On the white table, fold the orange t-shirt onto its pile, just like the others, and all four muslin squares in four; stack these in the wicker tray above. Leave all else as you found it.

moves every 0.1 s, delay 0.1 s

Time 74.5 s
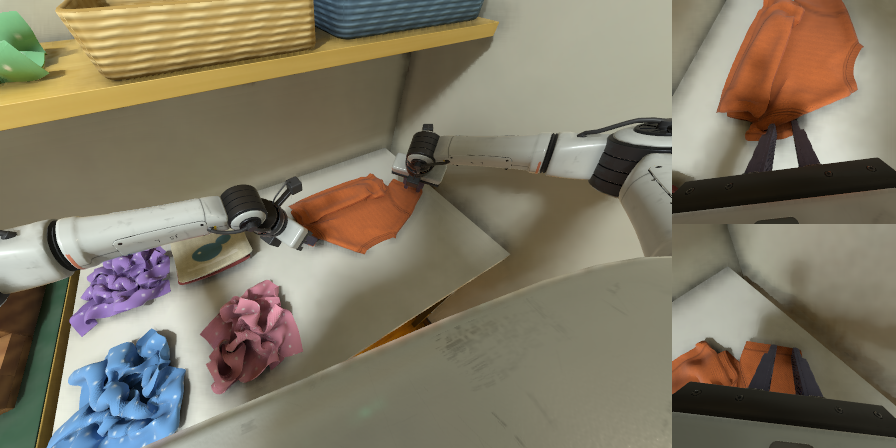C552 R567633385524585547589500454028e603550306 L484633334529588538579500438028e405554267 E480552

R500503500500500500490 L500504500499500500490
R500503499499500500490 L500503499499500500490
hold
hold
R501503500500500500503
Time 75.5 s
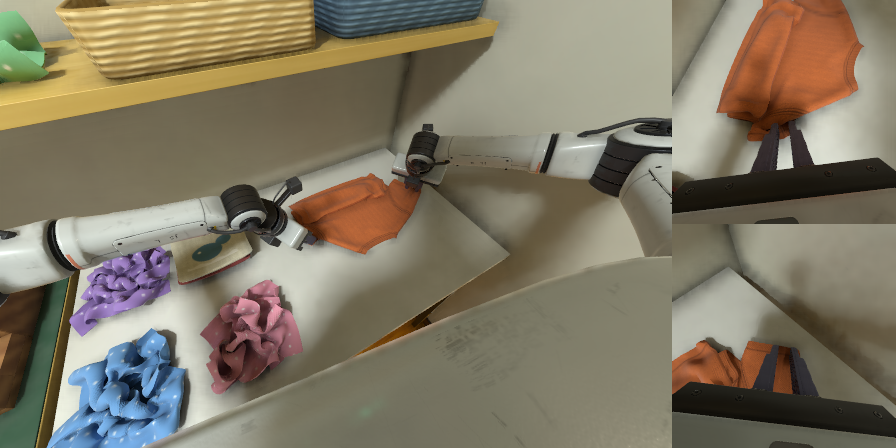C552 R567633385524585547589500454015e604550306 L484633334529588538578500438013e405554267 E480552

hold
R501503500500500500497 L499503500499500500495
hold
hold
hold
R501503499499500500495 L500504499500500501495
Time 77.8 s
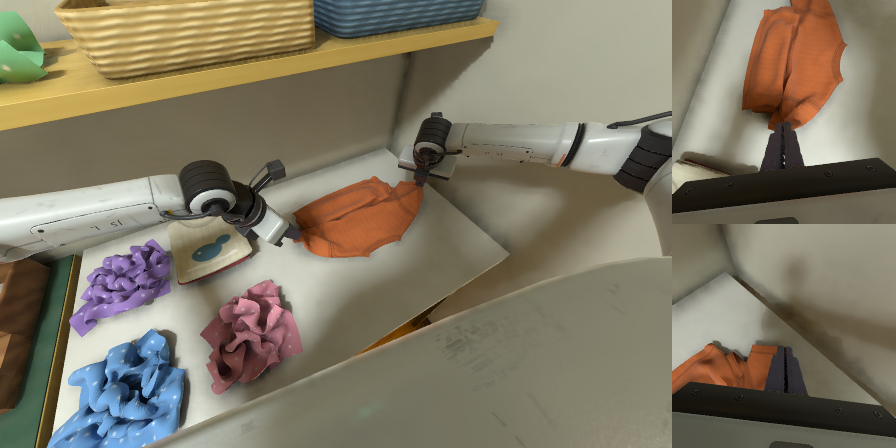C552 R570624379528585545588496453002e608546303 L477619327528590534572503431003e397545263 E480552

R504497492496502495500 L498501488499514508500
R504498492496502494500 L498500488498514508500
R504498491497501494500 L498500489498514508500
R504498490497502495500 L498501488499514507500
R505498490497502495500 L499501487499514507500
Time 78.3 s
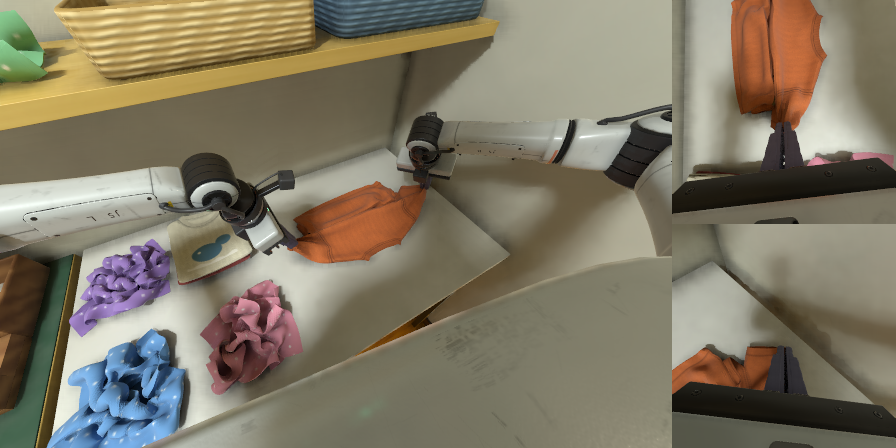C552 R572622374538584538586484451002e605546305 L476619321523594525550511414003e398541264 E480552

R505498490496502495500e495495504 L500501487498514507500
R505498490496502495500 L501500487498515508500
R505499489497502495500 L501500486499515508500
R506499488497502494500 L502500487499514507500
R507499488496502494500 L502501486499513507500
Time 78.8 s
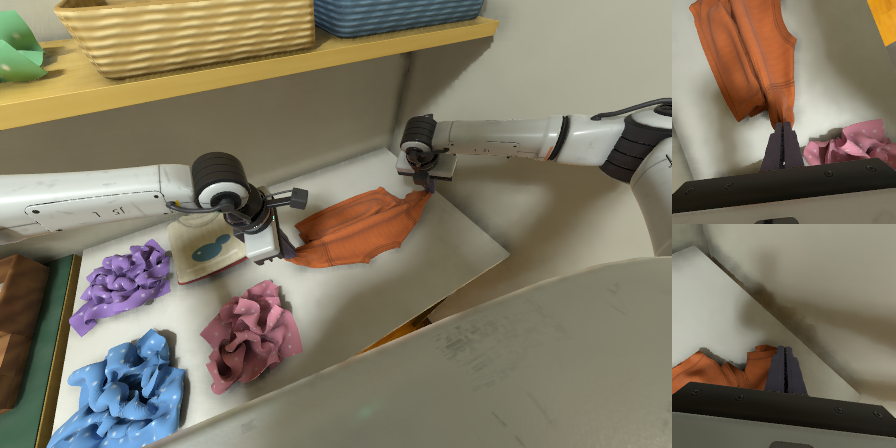C552 R574621369545583532582475449002e603545307 L476619314516597518525514404003e401538266 E480552

R507500487497501496500 L503501486499511506500
R508501486498501497500 L505501486499509505500
R509502484 L507502484499505503500
R510503483 L508505482e503498502
R511504480 L510508480e503500502
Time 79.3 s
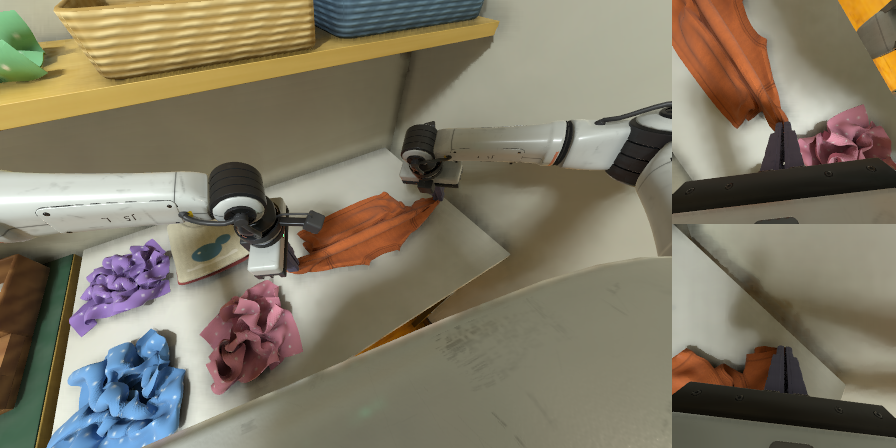C552 R578622361552581527579467449002e605545306 L478620306509599515506514401003e404536269 E480552

R513506478 L511510478
R514508476 L512511477
R514509475 L512512476
R515510474 L513514474
R515509474e515498485 L514514474
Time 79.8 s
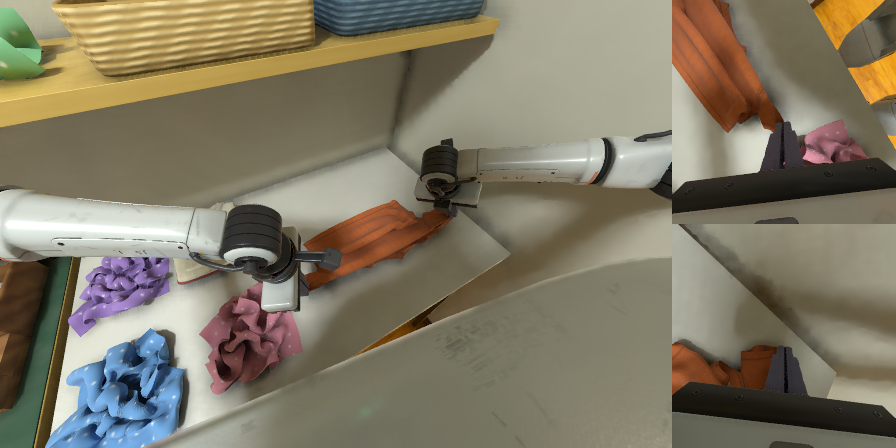C552 R586625347552581528579467449002e614545298 L485625292509599515506514401003e407537270 E480552

R513508478 L511511479
R509505486 L507508485
R505503492 L503504493
L501501498
hold
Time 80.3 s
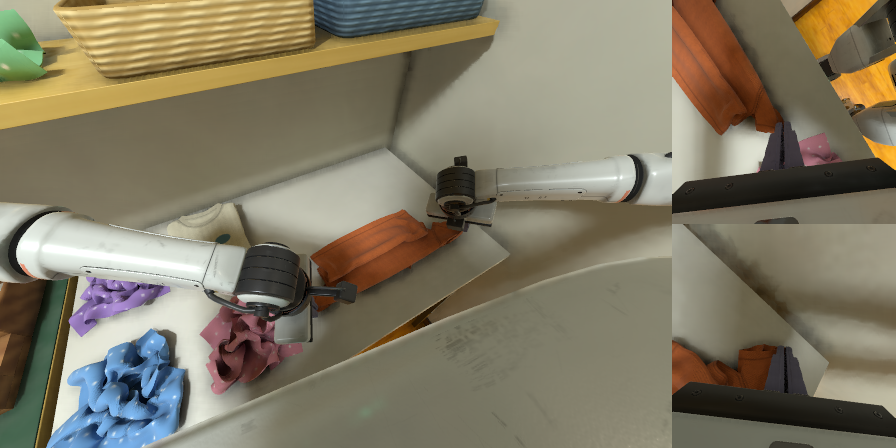C552 R591628339552581527579467449002e619545292 L489630284509599515506514401003e411542272 E480552

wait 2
R500500501500500500514 L500500500500501500514
R500500501500500500513 L500500500500500500512
hold
R500500500
hold
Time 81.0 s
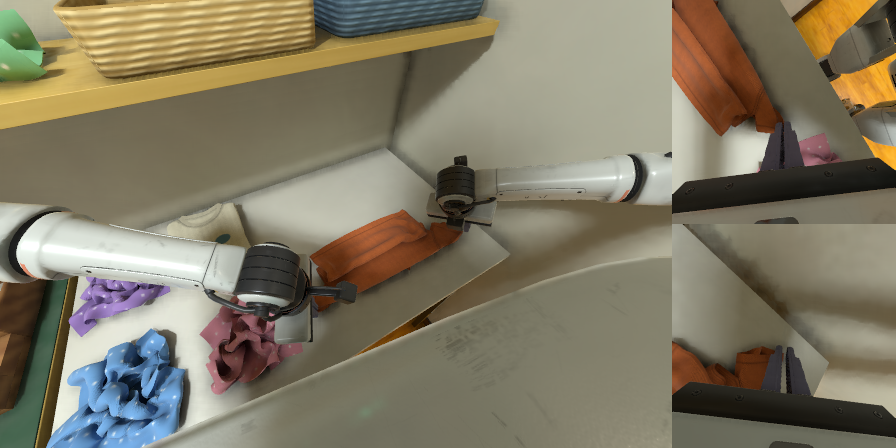C552 R591628339552581527579466449008e619545292 L489630284509599515506514401003e411542272 E480552

hold
R500500500500500500515 L500500500500501500515
hold
hold
hold
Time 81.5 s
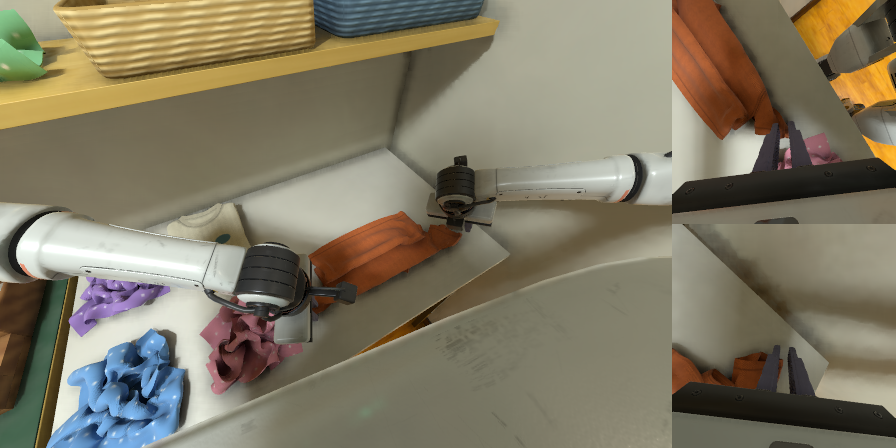C552 R591628339552581527579466449015e619545292 L489630284509599514505514401016e411542272 E480552

hold
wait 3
R499489501 L500489501
R499479502 L499479502500499500500
R498479503500498500500 L498479504501496499500
R497485505499496501500 L497484505501493499500
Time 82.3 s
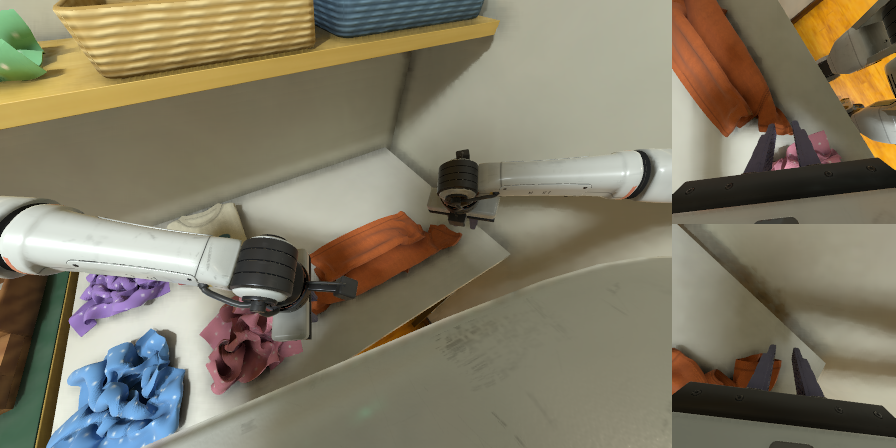C552 R590624339552581527579467449030e620544291 L489626284509598515506514401030e410539272 E480552

R496491506499494502500 L497491507501489498500
R495497506499492503500 L498496507501486498500
R494499506499491503500 L498498507501484498500
R493499506499491503500 L498499508502484497500
R493499506499491503500 L498499508502485497500
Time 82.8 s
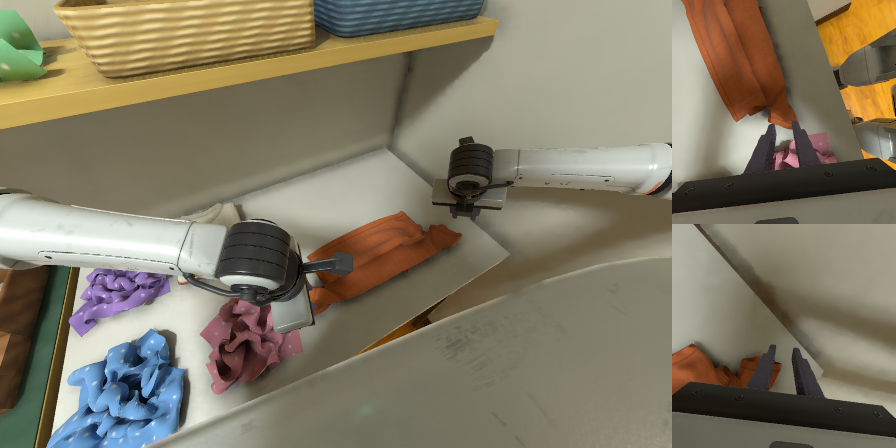C552 R588619343545584532586469460030e622543289 L488621288509598519528516405030e409538271 E480552

R492500506499491503500 L499499508502485497500
R492500506498492504500 L499498509502484497500e501501501
R492499506498492504500 L499498509502484498500e503499501
R492499506499491503500 L499499510502484498500
R491500505499491503500 L499500510501485497500
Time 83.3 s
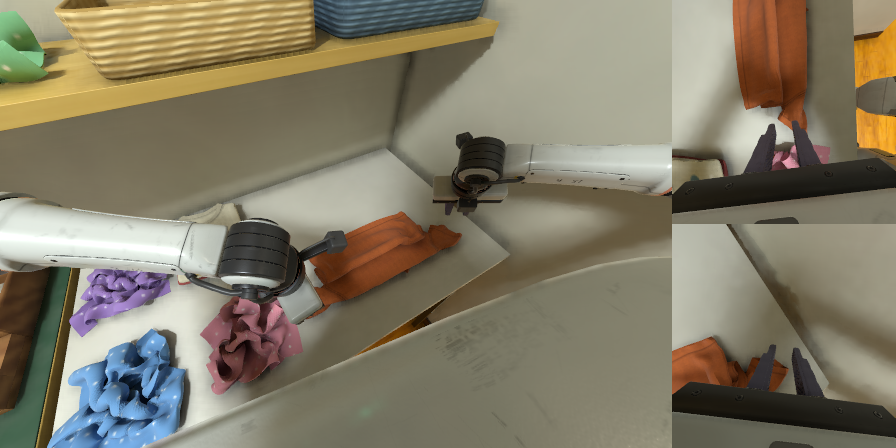C552 R584619346534587536593474476030e624542286 L487620293508597525556517419030e409539271 E480552

R489500505499491503500 L500499510501485497500
R489500505499491503500 L500499510502484497500
R490500505499491504500 L500499510502484498500
R489500505499492504500 L500499511502485498500
R488500505499492503500 L501499511502485497500
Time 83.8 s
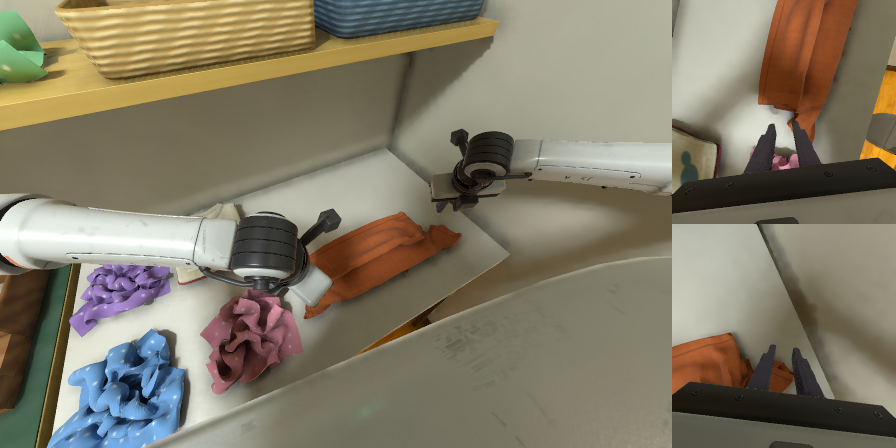C552 R579619349523589539597479491030e626541284 L487620298505596529577515438030e410542272 E480552

R487500505499491503500 L501499512502484497500
R487499505499491503500 L501499512502484497500
R487499504499491503500 L501500512502485497500
R486500505499491504500 L501500513501485498500
R486500505498491504500 L501499513501484498500
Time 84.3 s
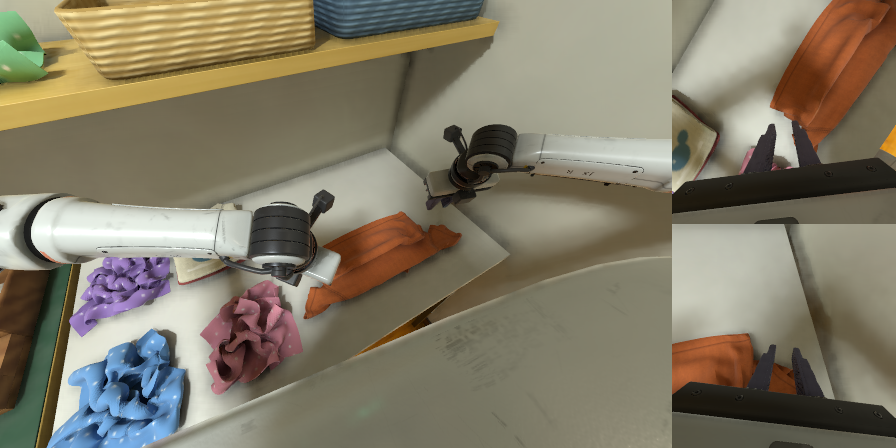C552 R571619352510591540598485510030e626541284 L487619305500594533594511466030e413544273 E480552

R486500504498491503500 L502499513502484497500
R485500504499491503500 L502500513502485497500e510500504
R484500504499492503500 L502500514502485497500e510500504
R485500505499492503500 L502500515502484498500
R483500505499491504500 L502500515502484498500
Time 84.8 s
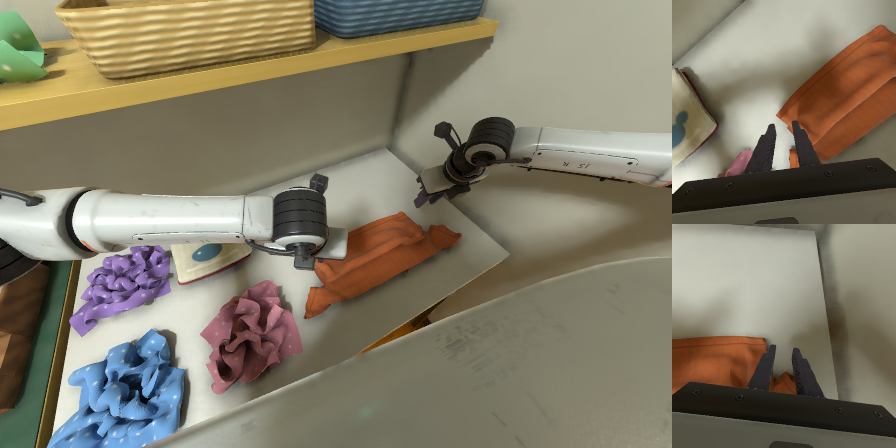C552 R563619354498593538596491527030e624541286 L488619312495594535600507496030e419546276 E480552

R483500504499491504500 L502499515502485497500
R483500504499491503500 L503500515502485497500
R483500504499492503500 L503500515502485497500
R486500503499493503500e496498506 L502500512502488498500
R491500502499495502500e496497505 L502500508501492499500
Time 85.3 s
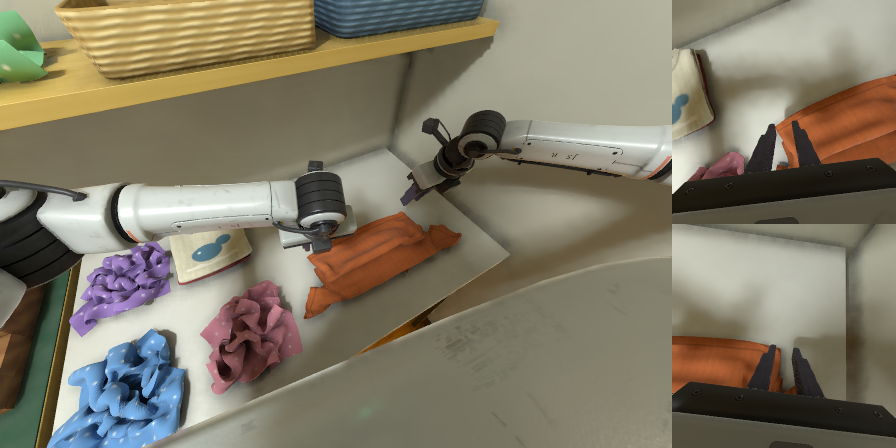C552 R554619357487593535591498541030e622542289 L490619320489593535597502524030e425548277 E480552

R495499502 L501500504
hold
R500500500 L500500500
hold
hold
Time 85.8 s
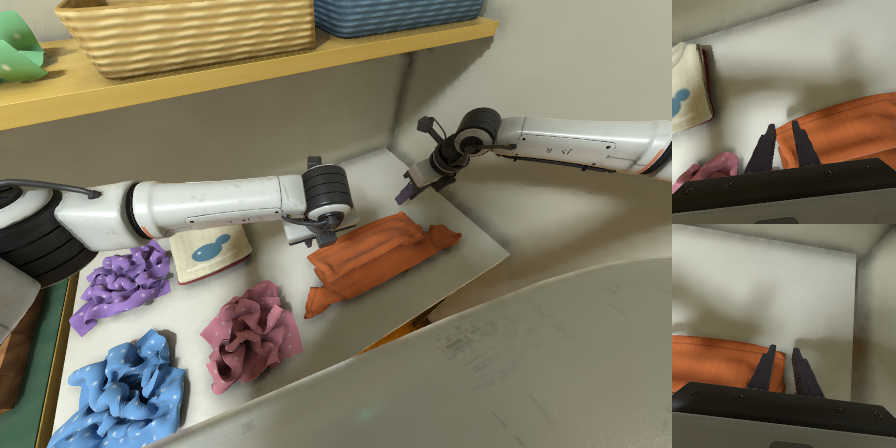C552 R551619357483593533589500546030e621541290 L490619323487593535594500533030e427549278 E480552

hold
R497506498 L499506500500496500500
R494514496 L497513501500492500500
R492520494 L496519501500490500500
R491521494 L496521502501488500500
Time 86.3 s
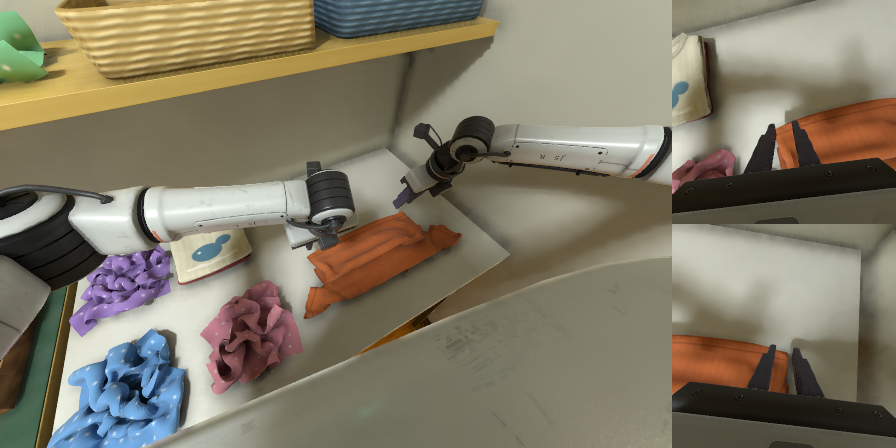C552 R549623356483593533589500546030e620542291 L490623323485593534591500541030e429550278 E480552

R494519495 L497520501500490500500
R498516498 L499516500500493500500
R499514499 L500514499
R500511500 L500511500
R500508500 L500508500
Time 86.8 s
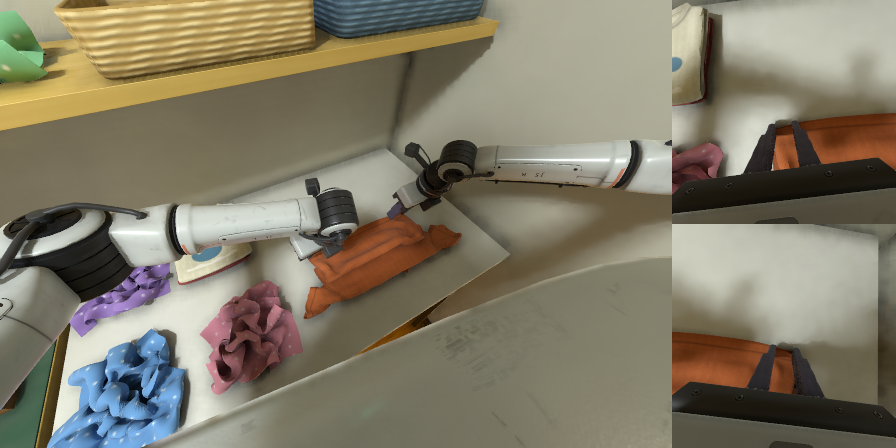C552 R547632355483593533589500546030e618545294 L489632323480593532585500553030e432556278 E480552

R500504500 L500504500
R501503500
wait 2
R500503500500500500492 L500504500500500500492
hold
L500504500499500500500
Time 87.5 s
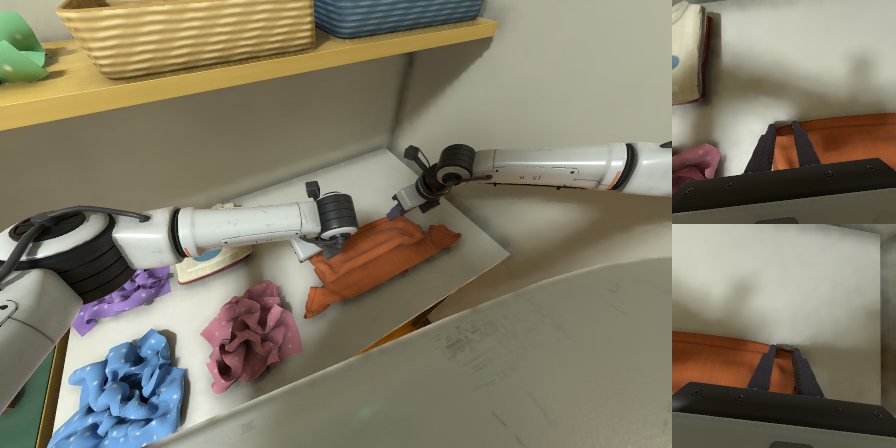C552 R547633355482592534589500546030e618545294 L489633324480592533585500553030e432557278 E480552

hold
R501503500
hold
R501503500499500500494 L500504500499500500495
hold
R500503500500500499494 L500504500499500500493
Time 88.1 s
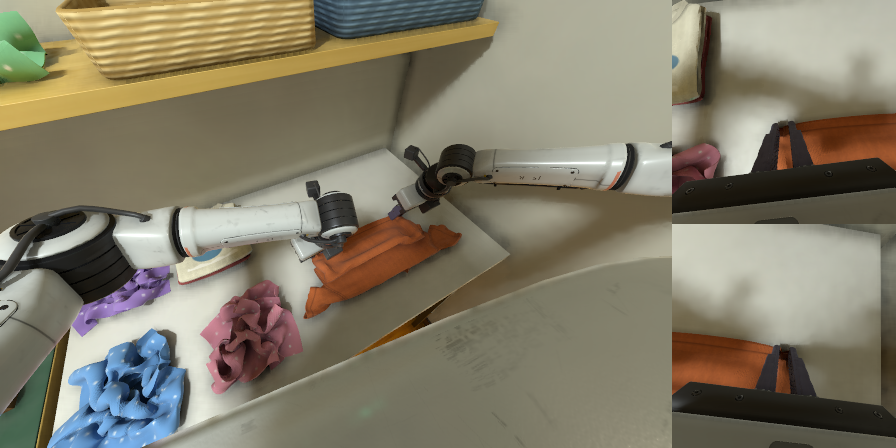C552 R547633355482592533588500547017e618545294 L489633324480593532585500553018e433557278 E480552

hold
R500503499499500500496 L500504500500500500496
R500503499 L501504500
R500503499 L501504500
hold
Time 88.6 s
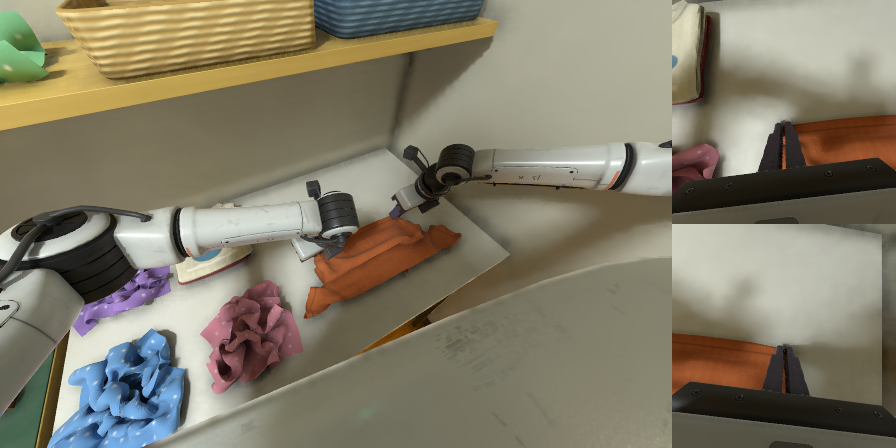C552 R546633355482593533588500547006e618545294 L489633324480593532585499553006e433557278 E480552

R500503499 L501504500
R499503499
R499503499500500500495 L501504500
hold
hold
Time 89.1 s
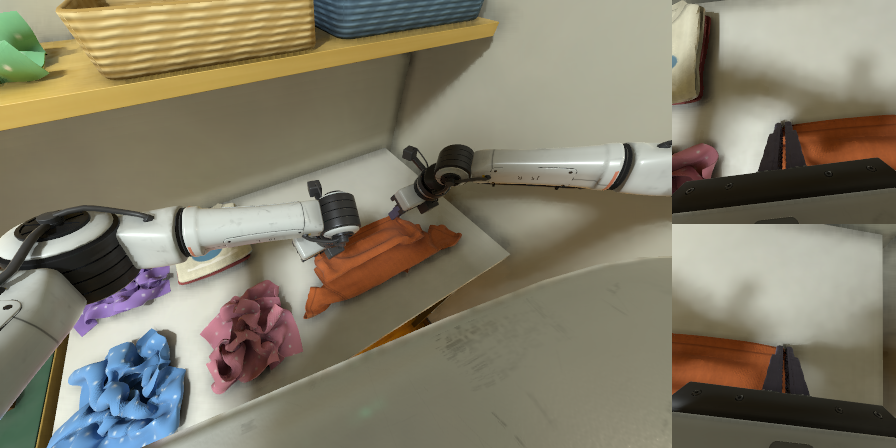C552 R546633355482592534588500547005e618546294 L490633324480592533585500553006e433557278 E480552

hold
hold
R501503500
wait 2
R502495499 L501496500
R504487499 L503487500
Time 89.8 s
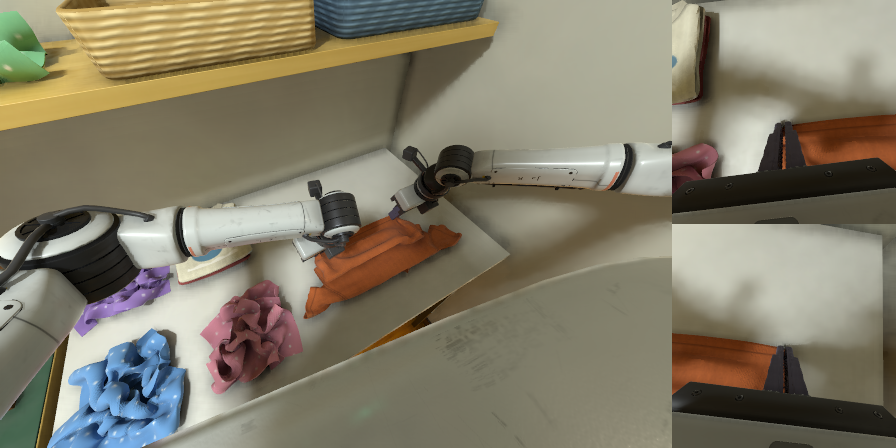C552 R546633355482592534588500547004e618546294 L490633324480592532585500553006e434557278 E480552

R505476500 L504476500
R505469499 L504470498
R506468498 L505468498
R505468497 L505468498
R505468497 L505468498
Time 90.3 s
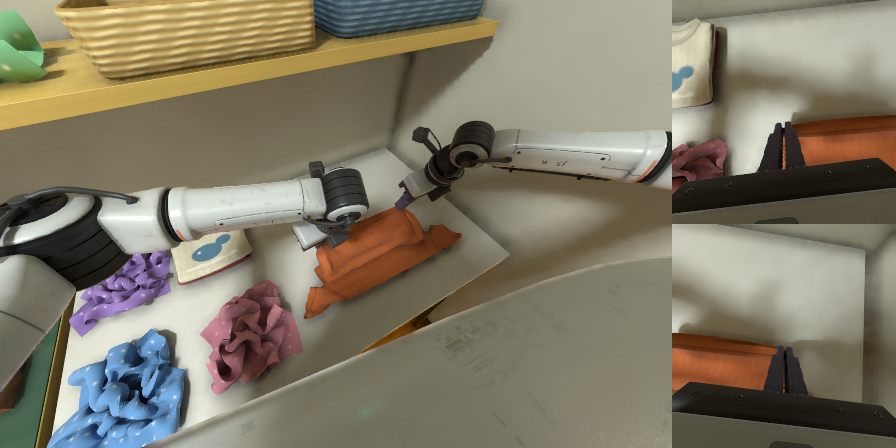C552 R548622354482592534588500547004e622542290 L492622324481593532585499553006e434551279 E480552

R505469497 L505468497
R505469497 L504468497
R504468496 L504469497
R504468496499500499500e501491496 L504469496e503479502
R504469495499500498500e500494500 L504468495499501500500e502471500
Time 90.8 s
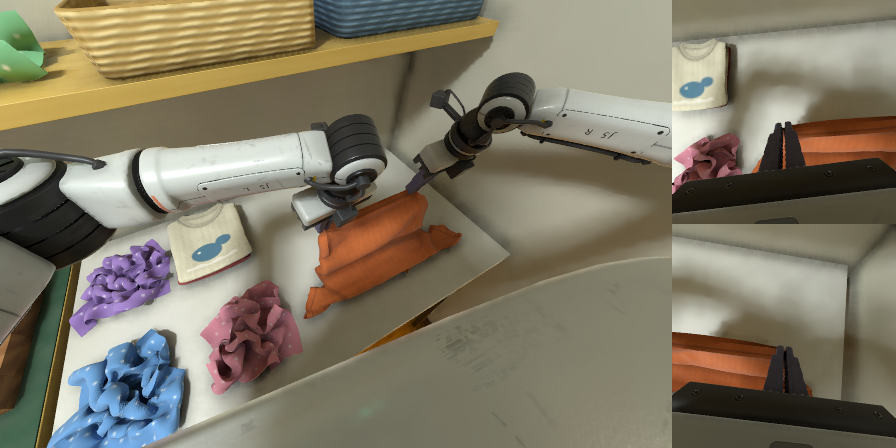C552 R551604352482592534588500547004e625539285 L494604322481593532585499553006e435542280 E480552

R504469494498501497500e498492503 L504469495498501498500e498473498
R505470493497501495500 L504469494497501496500e496474497
R505469493497500494500 L504469493496501495500e495474496
R505469493497500494500 L505469493496502495500
R505469493497501494500 L505469492496502495500e496482496
